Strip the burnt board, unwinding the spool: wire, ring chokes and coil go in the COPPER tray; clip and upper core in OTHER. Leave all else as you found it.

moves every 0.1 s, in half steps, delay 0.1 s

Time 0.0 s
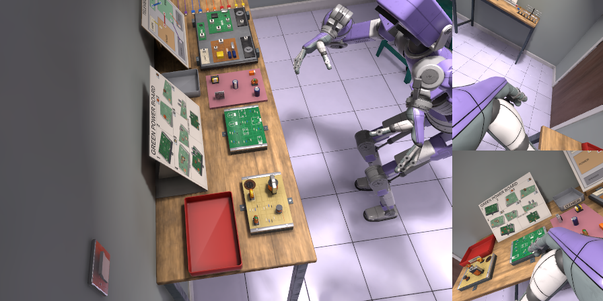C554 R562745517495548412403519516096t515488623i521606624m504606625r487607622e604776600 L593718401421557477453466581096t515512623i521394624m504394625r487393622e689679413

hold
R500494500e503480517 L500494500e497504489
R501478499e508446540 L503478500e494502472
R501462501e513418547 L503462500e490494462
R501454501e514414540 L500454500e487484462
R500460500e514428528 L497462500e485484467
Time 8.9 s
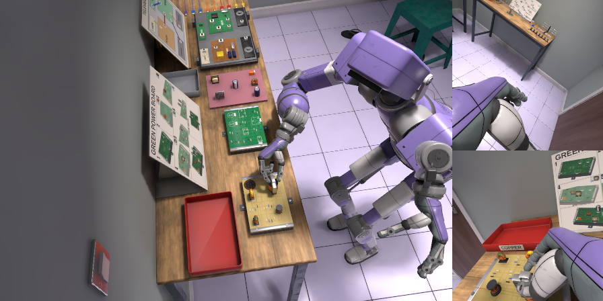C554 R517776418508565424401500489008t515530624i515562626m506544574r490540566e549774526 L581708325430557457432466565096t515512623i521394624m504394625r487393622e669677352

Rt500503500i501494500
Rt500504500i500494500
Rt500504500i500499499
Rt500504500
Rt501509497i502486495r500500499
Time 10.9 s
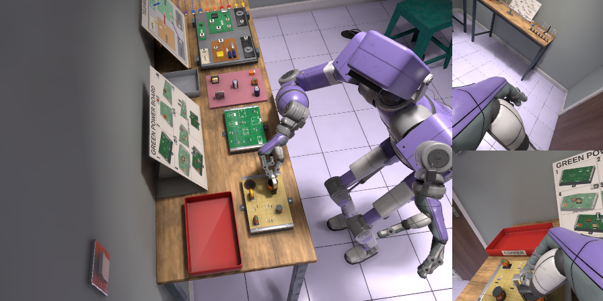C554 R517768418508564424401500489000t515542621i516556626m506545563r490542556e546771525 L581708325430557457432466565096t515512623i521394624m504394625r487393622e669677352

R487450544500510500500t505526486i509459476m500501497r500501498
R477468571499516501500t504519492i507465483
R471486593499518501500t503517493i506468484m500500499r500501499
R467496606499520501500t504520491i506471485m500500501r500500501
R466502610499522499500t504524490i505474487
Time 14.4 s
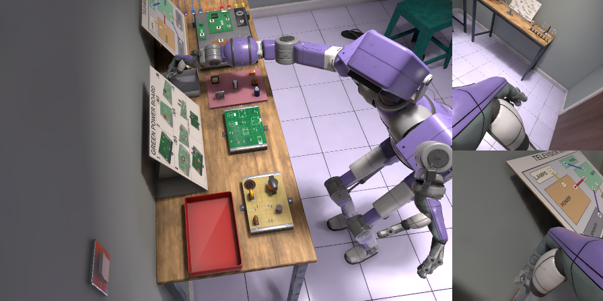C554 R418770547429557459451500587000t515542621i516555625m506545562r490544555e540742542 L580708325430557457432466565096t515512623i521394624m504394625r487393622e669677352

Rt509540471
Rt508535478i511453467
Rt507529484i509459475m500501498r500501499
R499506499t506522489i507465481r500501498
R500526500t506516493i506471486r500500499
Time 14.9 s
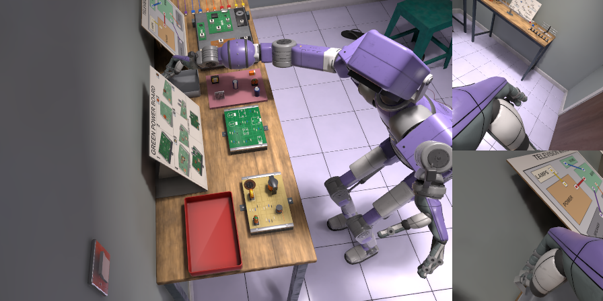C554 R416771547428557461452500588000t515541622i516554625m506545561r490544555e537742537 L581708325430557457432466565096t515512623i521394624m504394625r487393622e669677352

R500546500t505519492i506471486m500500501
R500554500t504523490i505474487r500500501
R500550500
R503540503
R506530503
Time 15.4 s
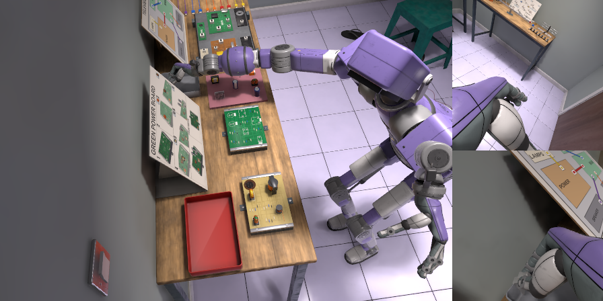C554 R416782547428557461452500588000t516536623i517551625m506546562r490544555e536746534 L581708325430557457432466565096t515512623i521394624m504394625r487393622e669677352

R511518506
R513512504t503516494i503483493
R508504506t501504499i501496499
Rt500499500i500501500
Rt500499500
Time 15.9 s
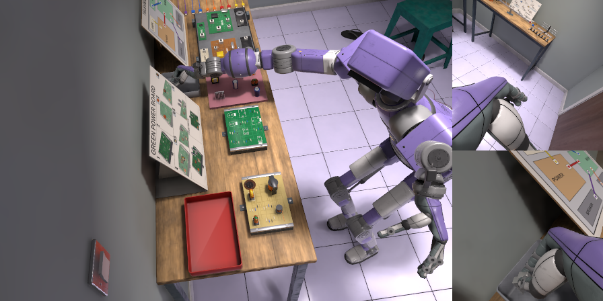C554 R418785548428557461452500588000t516535624i517552626m506546562r490544555e538748535 L581708325430557457432466565096t515512623i521394624m504394625r487393622e669677352

Rt500499499i499501499
Rt501499499i500501499
Rt501494500i499510499m500500502r500498503
Rt500490501i499515500m500498506r500497506
Rt499490501i498515500m500498508r500498507
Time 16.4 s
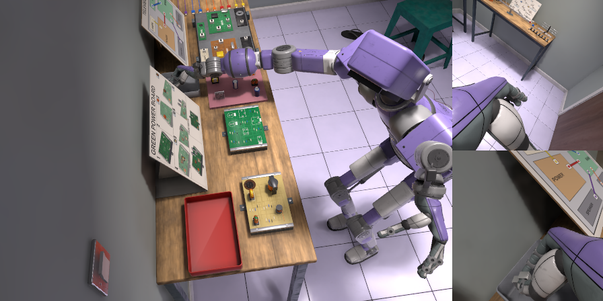C554 R418785548428557461452500588007t516530623i516558625m507546563r490543556e538748535 L581708325430557457432466565096t515512623i521394624m504394625r487393622e669677352

Rt499496501i499506501m500498508r500498506
Rt500502500r500499505
Rt500504500i500498500m500499503
Rm500500502r500500502
Rm500500502r500500501
Rr500500501
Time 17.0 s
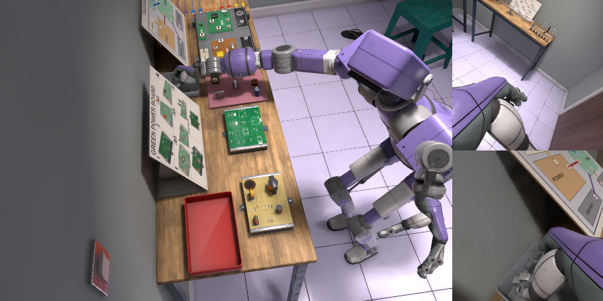C554 R418785548428557461452500588013t515527624i515567625m507543573r490540565e538748535 L581708325430557457432466565096t515512623i521394624m504394625r487393622e669677352

R501494501
R507478504
R516460507t500495500i500505500
R531444506500502500500t500489500i500510500
R551440497499504499500t500484500i500515500
R575446485499504499500t500485500i500515500e572460581
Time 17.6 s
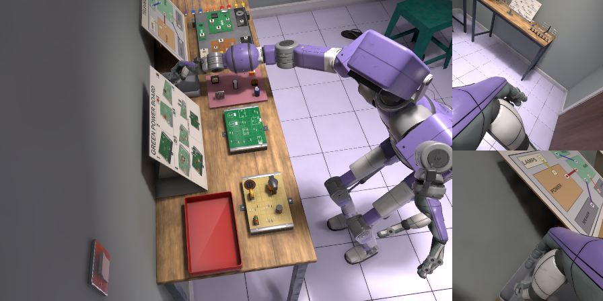C554 R421778549428557462453500588020t515523624i515572625m507543574r490540566e542745542 L581708325430557457432466565096t515512623i521394624m504394625r487393622e669677352

R592458468500504500500
R601468454501504499500m500501501
R598474445t500498500i500501500
R592478437500502497500
R587482428499504499500
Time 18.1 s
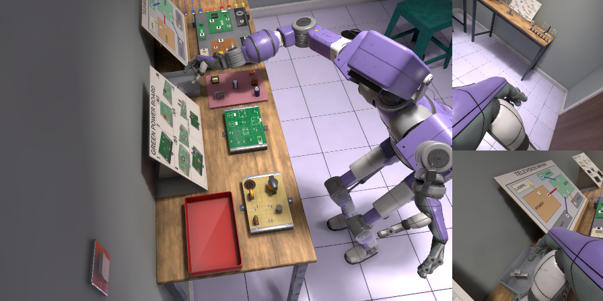C554 R443767541426558465457499590042t515508624i515586625m507544574r490540566e560734560 L581708325430557457432466565096t515512623i521394624m504394625r487393622e669677352

R580484418499504499500
R571488413
R563490407500502497500
R557494398500504497500
R547496394500504497500
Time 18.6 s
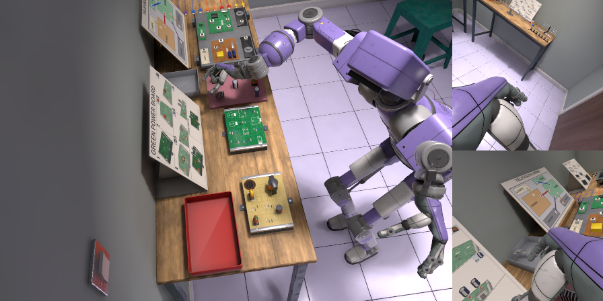C554 R463763521426558468460500592043t515507624i515586625m507544575r490540566e564729562 L581708325430557457432466565096t515512623i521394624m504394625r487393622e669677352

R541498394499504499500e446558457
R537500396499504499500e435532452
R537502393499504499500e424512440
R540500393501504499500e420504433
R540500398501504499500e425508428
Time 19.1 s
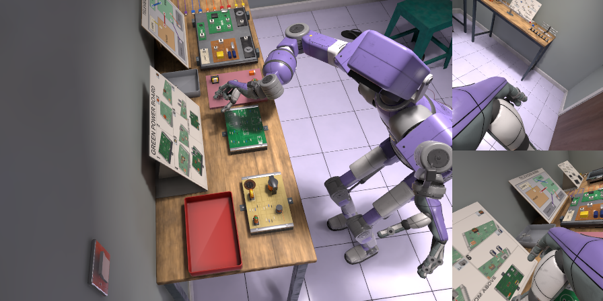C554 R474763494425559470464501593043t515507624i515586625m507544575r490540566e550739552 L581708325430557457432466565096t515512623i521394624m504394625r487393622e669677352

R531500424e445508439
R524502445e462508450
R520504458501502499500e470506462
R520502455499500499500e466480460
R521502451499500499500e455430452
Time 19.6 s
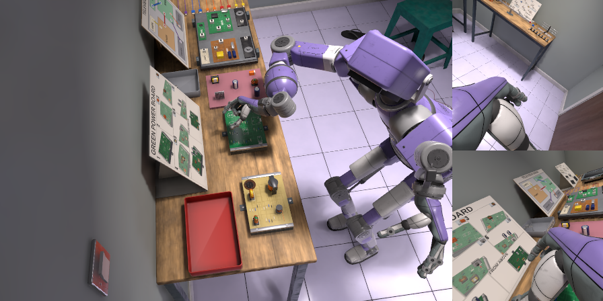C554 R482763476425560473466500594043t515507624i515586625m507544575r490540566e536741537 L581708325430557457432466565096t515512623i521394624m504394625r487393622e669677352

R526502446499502499500e448392436
R530502442501504499500e448382413
R534504435501504499500e457398399
R543504424501504499500e467412375 Le500500500
R550504411500506497500e478422353
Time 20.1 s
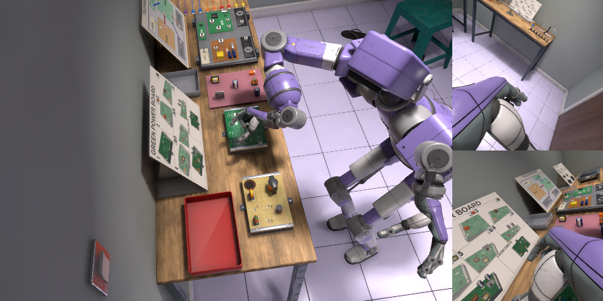C554 R489764461424560474468500595043t515507624i515586625m507544575r490540566e524718518 L581708325430557457432466565096t515512623i521394624m504394625r487393622e669677352

R557508404500506497500e491442346
R560508401500504497500e504460353
R563510404501504499500e515476359
R564510406500504497500e525486369
R564512408500504497500e533492377
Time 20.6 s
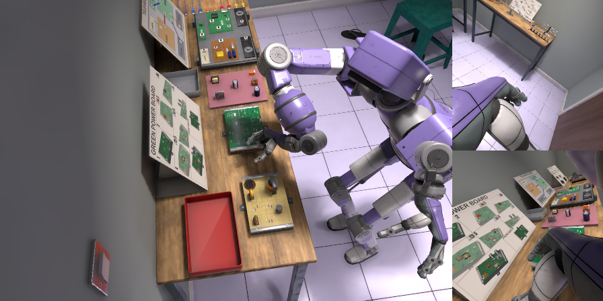C554 R503765438423560478472500596043t515507624i515586625m507544575r490540566e523704481 L581708325430557457432466565096t515512623i521394624m504394625r487393622e669677352

R561512414500504497500e536496394
R551512432e533504417
R537516452e523514444
R521530473
R510546487500500500500
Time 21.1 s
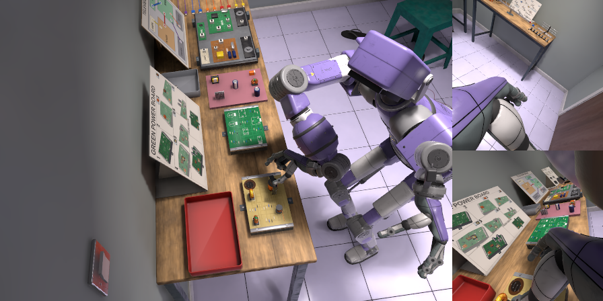C554 R518769419423561480475500597043t515507624i515586625m507544575r490540566e531705456 L581708325430557457432466565096t515512623i521394624m504394625r487393622e669677352

R503550494
R501540499e496536496
R499526501
R499516501
hold
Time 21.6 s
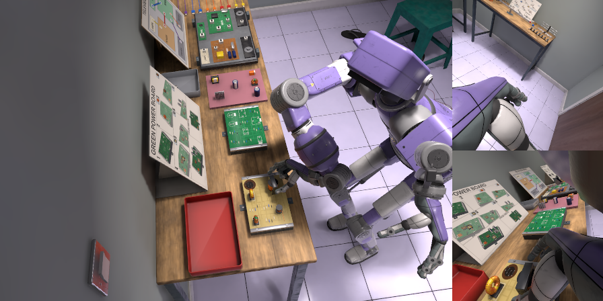C554 R519779417423561480475500597043t515507624i515586625m507544575r490540566e531713453 L581708325430557457432466565096t515512623i521394624m504394625r487393622e669677352

hold
Ri500499500
Rt500505500i500495500
hold
Ri500495500
Rt500504500i500495500
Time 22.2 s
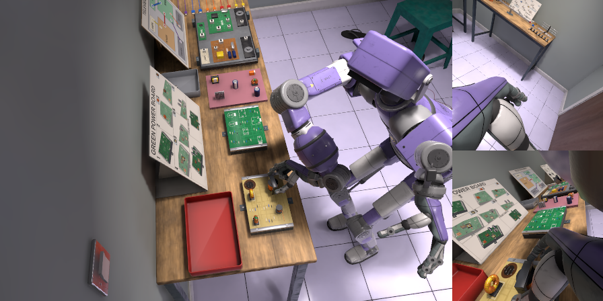C554 R519780417423561480475500597038t515510624i515582625m507544575r490540566e531714452 L581708325430557457432466565096t515512623i521394624m504394625r487393622e669677352

Ri500495500
Rt500503500i500495500
Rt500504500i500495500
Rt500504500i500501500
Rt500501500i500499500
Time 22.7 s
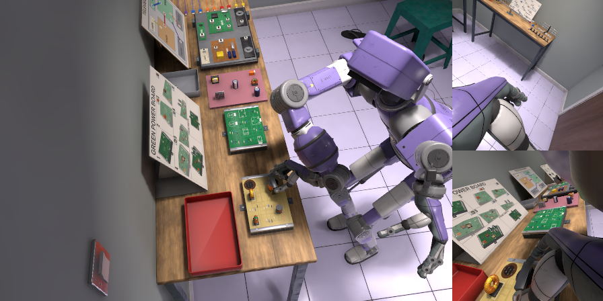C554 R519780417423561480475500597030t515515624i515578625m507544575r490540566e531714452 L581708325430557457432466565096t515512623i521394624m504394625r487393622e669677352

Rt501507499i501492499m500500498r500500499
Rt501513498i502484497m500500497r500500497
Rt501516497i502482496m500500497
Rm500500497r500500497
Rt501518497i501482497m500500497r500500497
Rm500500497
Ri502483497m500500497r500500497
hold
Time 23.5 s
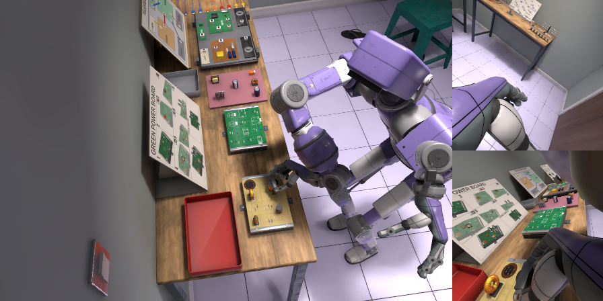C554 R519780417423561480475500597028t515516624i515575625m507544569r490540561e531714452 L581708325430557457432466565096t515512623i521394624m504394625r487393622e669677352

R500496500m500500497r500501497
R500486500
R500470500m500500497r500501498
R500454503e503460508
R491444514501498499500m500501497r500501498
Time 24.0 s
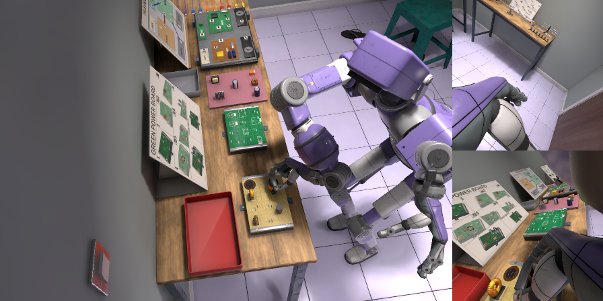C554 R519776417423561480475500597028t515516624i515575625m507544565r490541557e531712453 L581708325430557457432466565096t515512623i521394624m504394625r487393622e669677352

R476436530
R456448555501496499500e486434571
R439468578500494500500e485434588
R435486590500494500500e485450596
R435494596501494499500
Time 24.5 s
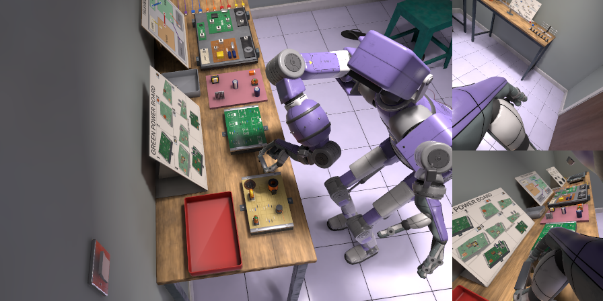C554 R509764429425562477471500596029t515516624i515575625m507545563r490542556e529697467 L581708325430557457432466565096t515512623i521394624m504394625r487393622e669677352

R434496599500494497500
R437498599
R442496600500496500500
R444498600500494500500e506514637
R449498602501494499500e513540650
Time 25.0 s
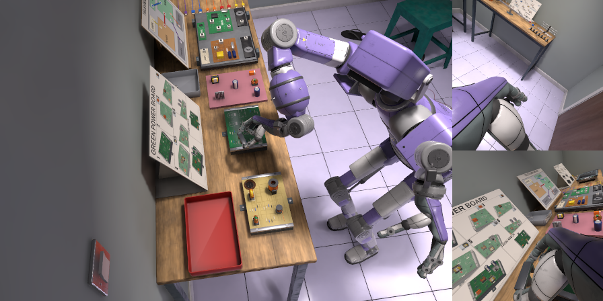C554 R493763455427563474466500594029t515516624i515575625m507545563r490542556e527691497 L581708325430557457432466565096t515512623i521394624m504394625r487393622e669677352

R449500607501494499500e528560659
R450500609500494500500t503518497r500501500e546570660
R454502607500494500500e562574645
R456500609501496501500e574576632
R458502612500496500500e586574615
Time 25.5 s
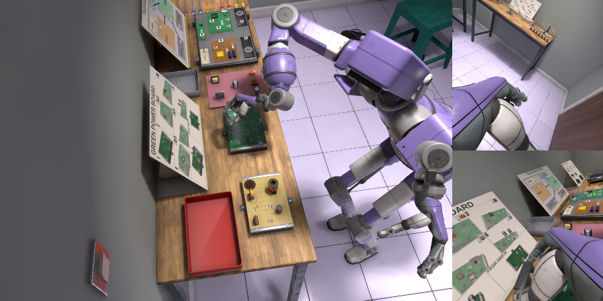C554 R480763482429564470461500592029t516516624i515575625m507545563r490543556e535705536 L581708325430557457432466565096t515512623i521394624m504394625r487393622e669677352

R460502610500494500500e590564597
R463502613500494500500e590554580
R463500610501494501500
R461504612500494500500
R456508606500494500500
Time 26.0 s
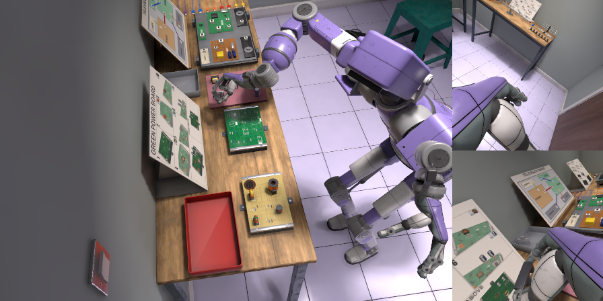C554 R469764510431564467456500590029t516516624i515575625m507545563r490543556e558720559 L581708325430557457432466565096t515512623i521394624m504394625r487393622e669677352

R449512604500496500500
R442516597500494500500
R435518593500494500500
R425522589500494500500
R419526580500496500500
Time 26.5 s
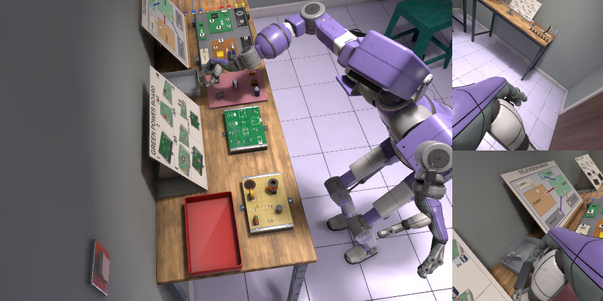C554 R455767536433565463451500587029t516516624i515575625m507545563r490543556e566724564 L581708325430557457432466565096t515512623i521394624m504394625r487393622e669677352

R413530569501496499500
R408536563500494497500
R416544549
R428554538500498500500
R450564521
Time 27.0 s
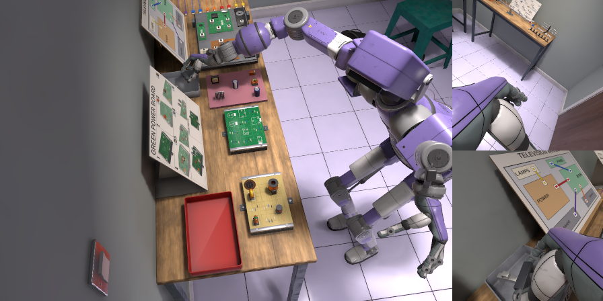C554 R434777553436566460447500585029t516516624i515575625m507545563r490543556e551723555 L581708325430557457432466565096t515512623i521394624m504394625r487393622e669677352

R472568508500500500500
R487560501
R496546499t500517497
R499526499t500508499i500492499
R499510499t501500500i500501500
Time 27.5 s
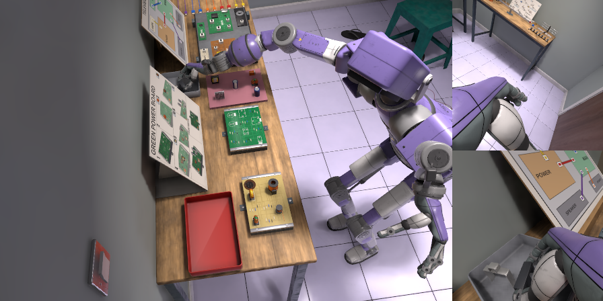C554 R429792555436566460447500585029t515516624i515575625m507545563r490543556e540730545 L581708325430557457432466565096t515512623i521394624m504394625r487393622e669677352

Rt501499500
Rt501498500i501502500
Rt500498500i500502500
Rt500497500i500503500
Rt500494500i500507500m500499505r500498504
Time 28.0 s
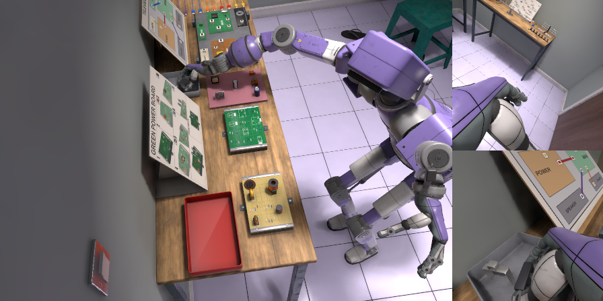C554 R429792555436566460447500585033t516514624i516578626m507545563r490543556e540731544 L581708325430557457432466565096t515512623i521394624m504394625r487393622e669677352

Rt500496500i500506500m500498507r500497506
Rt499498500m500498508r500498508
Rm500500506
Rm500501505r500500504
hold
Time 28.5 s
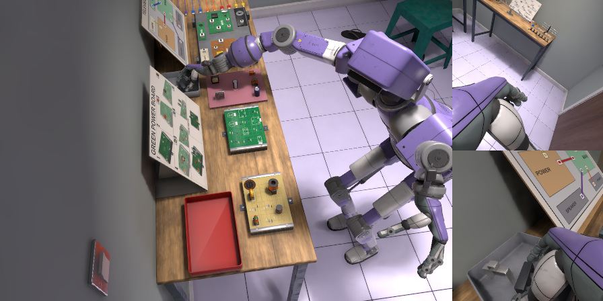C554 R429792555436566460447500585039t515509624i515584626m507543572r490541564e540731544 L581708325430557457432466565096t515512623i521394624m504394625r487393622e669677352

Rr500500502
Rr500500501
hold
Lm500502500
Li498500500m500519499r500511501
Li496500500m500544485r500542494
Li495500500m502556462r502564467
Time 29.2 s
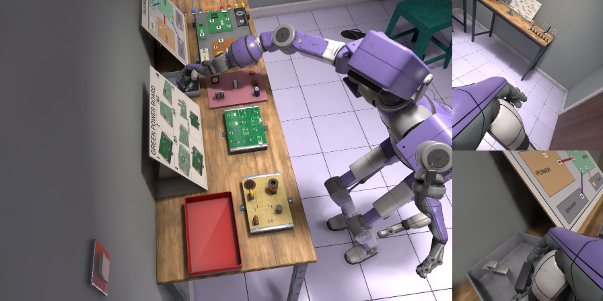C554 R429792555436566460447500585040t515509624i515584626m507544574r490540566e540731544 L581708325430557457432466565096t515512623i520394624m504405625r487399622e669677352

Lm502543456r503553448
Li498500500m502519467r503526454
Lr501503475
Lm500501494r500500491
Li499501500m500500496r500499496
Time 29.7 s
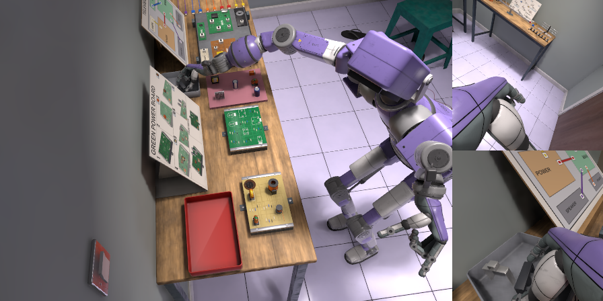C554 R429792555436566460447500585040t515509624i515584626m507544574r490540566e540731544 L581708325430557457432466565072t515512623i516395624m506456578r490460569e669677352

R501486501500498500500 L487504501499508499500t500494501i499506501r500500498
R507464504500496500500 L467508501496520499500t500489501i500511501
R514440509500492500500e528464531 L453512501493528499500t500488501i500514499
R521428507500486500500e538460538 L449514503493530499500t500489499i500514493
R531424500500480500500t500504500i500497500e548468545 L448516504493530499500t500490494i500513486
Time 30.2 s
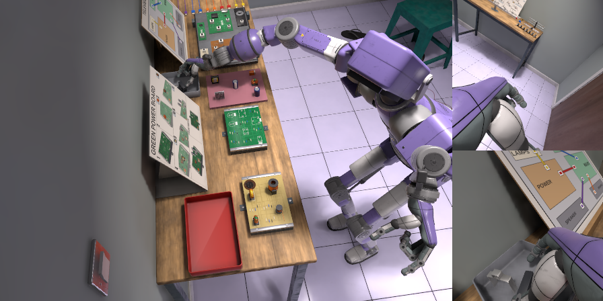C554 R430783556438566457444500583040t515509624i515584626m507544574r490540566e543727547 L573710326425556465442469575053t515501624i515409624m506456575r490460566e667679349

R552430482500476500500t500505500i500495500e572480558 L443518505493534499500t500488486i501512484
R571440461500476500500 L442520510493536499500t500489484i501510489
R582454444500474500500t500504500i500496500 L442524512493538499500t501490488i502510496
R587466431500472500500t500499500i500499500 L441526517490538499500t501489494i501510500
R585476424500472500500t500499500 L443528520490538499500t501489498i501512500
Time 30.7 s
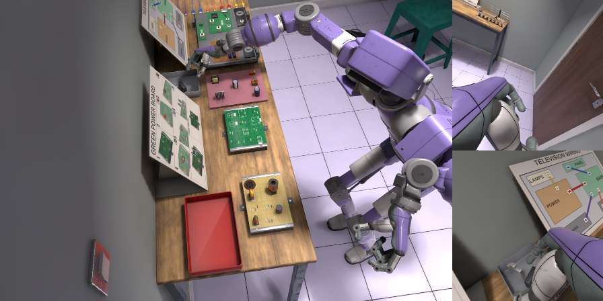C554 R447768548448566446428500570032t515515624i515579626m507544574r490540566e561723561 L558715329418556486468475591027t516484608i517428608m506456575r490460566e662684342

R581478417500472500500t500499500 L446530522493538499500t501490499i500505500
R575480414500472500500 L449532522493536499500t501492499i501506499
R571484413501472499500t500501500 L452532525492536500500
R568488407501472499500e535516507 L453534532490538499500t500496500i500501500
R567492403500472500500 L456536535492538497500t500496498i502510496m500500498r500500499
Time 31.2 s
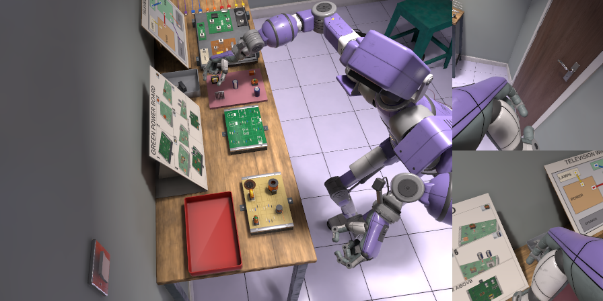C554 R467763526462566436414499551033t515514624i515579626m507544574r490540566e577727568 L545724336419557509499483599009t518470606i518438608m506456575r490460566e655691334

R560494401499474499500 L460538537493536499500t500501500i500501500m500500499r499500500
R557496401500474497500 L464538538493536499500t500499499i500503499r499500500
R556498397501472499500 L467540541493538499500t500501501i499496502m500500501r500500501
R553498397500474500500 L470538541493538499500t500499501
R553500394500472500500e482496496 L473540544493538499500t500499501r501500500
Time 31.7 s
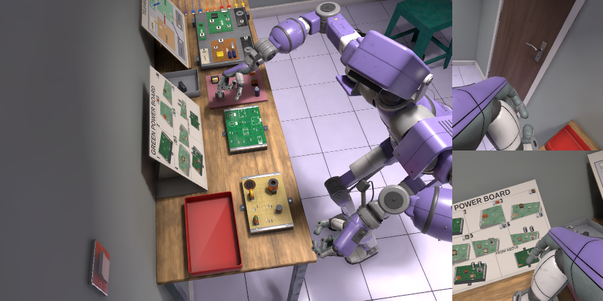C554 R483761501478567429405500530032t515514624i515579626m507544574r490540566e581728568 L536734347427560531532490594005t517469606i518440607m506456574r490460566e649698329

R551500396499474499500e473498493 L477540545490536499500
R551500396499474499500 L480542548490538499500
R551498396500474500500 L481542549492538497500
R553498397500472500500 L484540547493536499500
R553498397500474500500 L487540549493538499500
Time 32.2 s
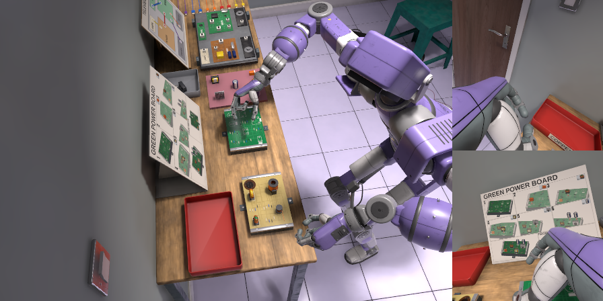C554 R497761474494567426400500507032t515514624i515579626m507544574r490540566e573726566 L531744359441565548561496579005t517467607i518439608m506456574r490460566e643702327

R549500401500476500500 L490540549493538499500
R544498411500478500500 L491540551492538497500
R534500432499482499500e451482476 L491542551492536497500
R523500455499488499500e466484480 L494540551493536499500
R510500479500494500500 L497532542496530499500
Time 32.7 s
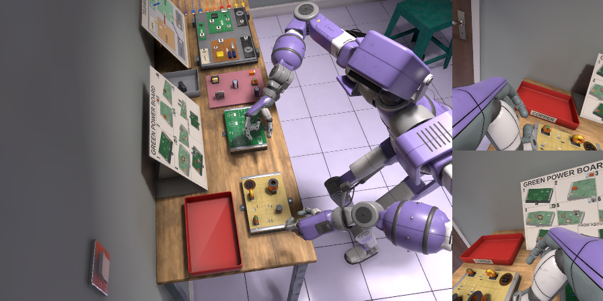C554 R509761452509567426401500488032t515514624i515579626m507544574r490540566e559721560 L529755373461570560583499555005t517467607i518439608m506456574r490460566e633698326

L500524531496522499500
L500512517497512500500
L500504506
hold
hold
hold
